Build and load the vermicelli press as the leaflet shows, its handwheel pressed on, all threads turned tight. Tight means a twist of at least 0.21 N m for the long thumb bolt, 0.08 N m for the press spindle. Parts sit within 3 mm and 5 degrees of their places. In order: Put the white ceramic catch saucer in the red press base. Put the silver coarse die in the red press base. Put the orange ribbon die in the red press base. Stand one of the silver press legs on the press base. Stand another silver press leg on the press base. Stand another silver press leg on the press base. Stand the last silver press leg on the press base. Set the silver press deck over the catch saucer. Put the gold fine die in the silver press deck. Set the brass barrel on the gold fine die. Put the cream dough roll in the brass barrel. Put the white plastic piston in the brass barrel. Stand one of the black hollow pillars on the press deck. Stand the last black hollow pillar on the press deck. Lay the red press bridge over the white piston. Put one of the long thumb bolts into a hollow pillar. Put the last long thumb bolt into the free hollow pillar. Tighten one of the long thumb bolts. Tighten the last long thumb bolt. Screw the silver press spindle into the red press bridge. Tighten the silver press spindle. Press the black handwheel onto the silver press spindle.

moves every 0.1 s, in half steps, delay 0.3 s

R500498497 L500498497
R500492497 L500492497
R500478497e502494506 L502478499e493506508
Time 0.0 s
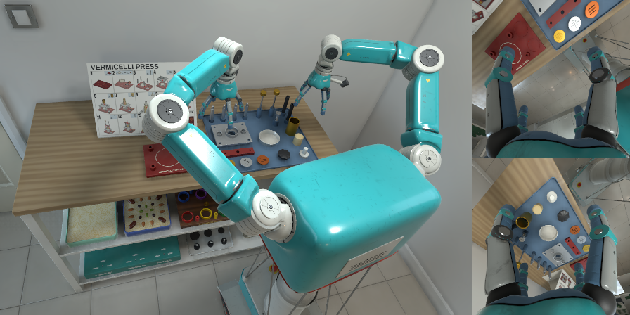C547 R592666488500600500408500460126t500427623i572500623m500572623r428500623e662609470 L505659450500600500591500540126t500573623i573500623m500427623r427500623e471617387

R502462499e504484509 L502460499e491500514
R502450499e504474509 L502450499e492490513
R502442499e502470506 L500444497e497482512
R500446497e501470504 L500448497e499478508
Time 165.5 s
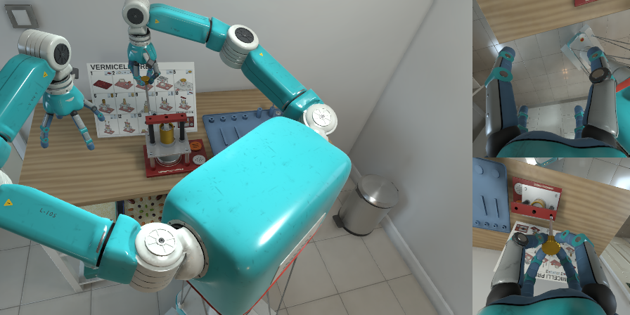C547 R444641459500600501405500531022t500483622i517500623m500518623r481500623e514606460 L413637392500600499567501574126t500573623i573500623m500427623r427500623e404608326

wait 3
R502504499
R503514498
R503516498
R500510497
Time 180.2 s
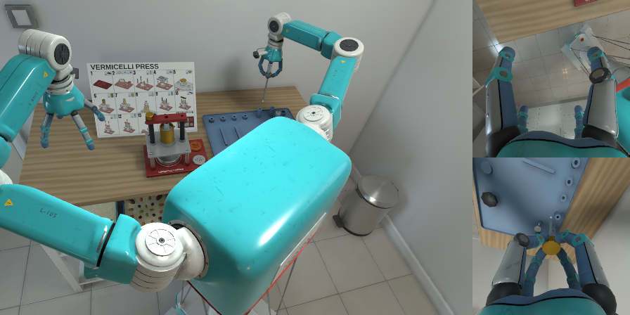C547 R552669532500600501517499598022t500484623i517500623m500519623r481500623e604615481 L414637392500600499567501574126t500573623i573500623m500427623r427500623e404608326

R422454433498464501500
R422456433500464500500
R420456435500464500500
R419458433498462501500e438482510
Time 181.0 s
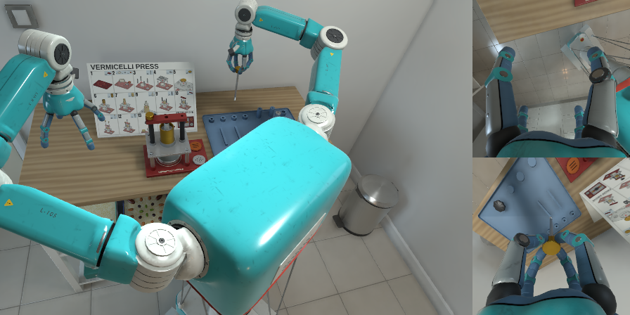C547 R520652507500600500466500594022t500484623i517500623m500519623r481500623e587609485 L413637392500600499567501574126t500573623i573500623m500427623r427500623e404608326

R418466431498462501500
R416468430500462503500e416482487
R418470431501464502500e414480481
R419476430500466500500e413486477
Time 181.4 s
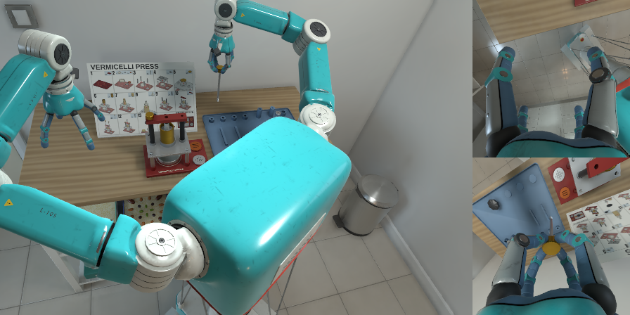C547 R501643491500600500440500580022t500484623i517500623m500519623r481500623e571606486 L413637392500600499567501574126t500573623i573500623m500427623r427500623e404608326

R420486432500466500500e417492474
R435502446500470500500
R456514460501476502500
R481518481
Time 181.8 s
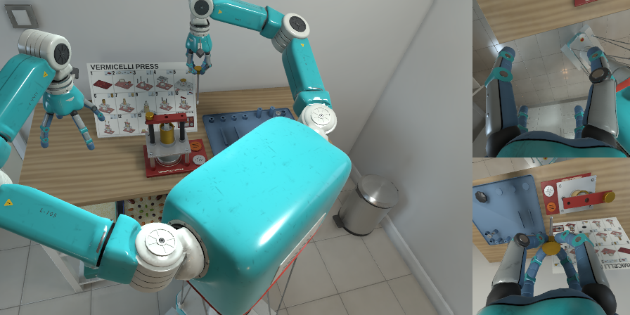C547 R482638476500600500420500560022t500484623i517500623m500519623r481500623e552603482 L413637392500600499567501574126t500573623i573500623m500427623r427500623e404608326

R495514494498496501500
R502506499
hold
hold
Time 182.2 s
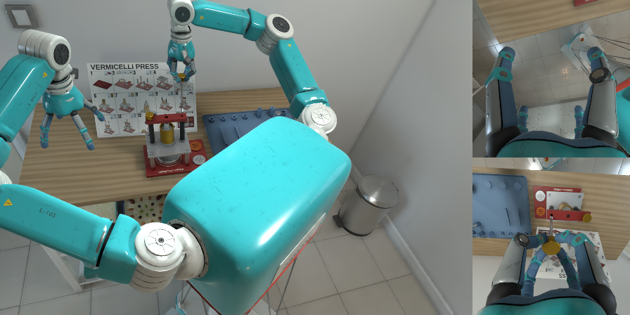C547 R472640467500600500411500546022t500484623i517500623m500519623r481500623e542604479 L413637392500600499567501574126t500573623i573500623m500427623r427500623e404608326

hold
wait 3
R503506498
R504516499
R503516500
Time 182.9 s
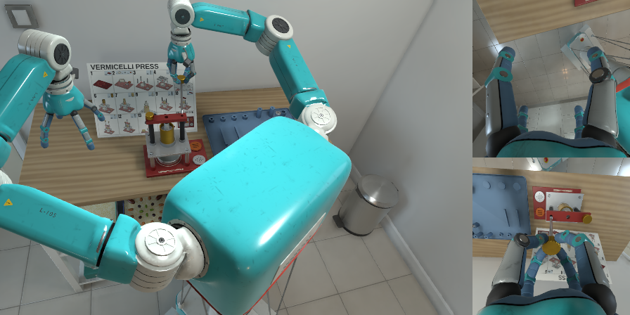C547 R472641467500600499411500545022t500484623i517500623m500519623r481500623e542604479 L413637392500600499567500574126t500573623i573500623m500427623r427500623e404608326

R502512499
R502510499
R502508499
hold
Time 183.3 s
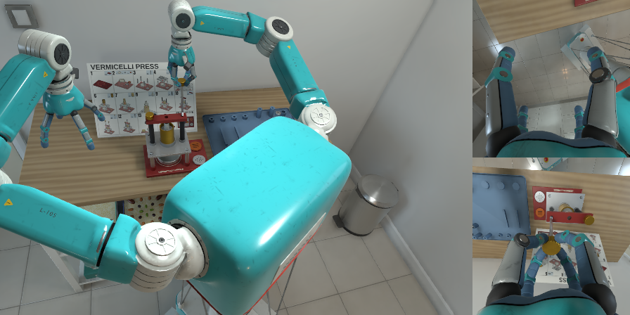C547 R472645468500600499411500546022t500484623i517500623m500519623r481500623e542606480 L413637392500600499567501574126t500573623i573500623m500427623r427500623e404608326

hold
hold
R503508498500494500500
R503524498500488500500
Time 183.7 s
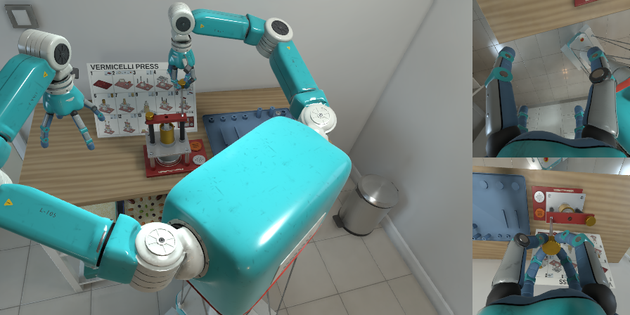C547 R472647468500600499411500546022t500484623i517500623m500519623r481500623e542607480 L413637392500600499567501574126t500573623i573500623m500427623r427500623e404608326

R502540499500482500500
R500552500500476500500
R500562500500472500500
R502566499500470500500
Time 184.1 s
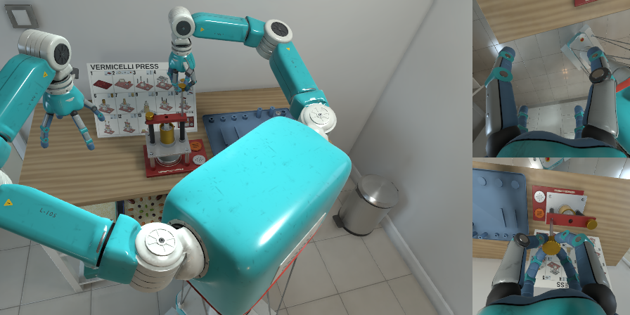C547 R472650467500600499408500540022t500484623i516500623m500519623r481500623e543608481 L413637392500600499567500574126t500573623i573500623m500427623r427500623e404608326

R502568499498468501500
R502564499500470503500
R502550499501476502500e501522504
R502534499500482500500
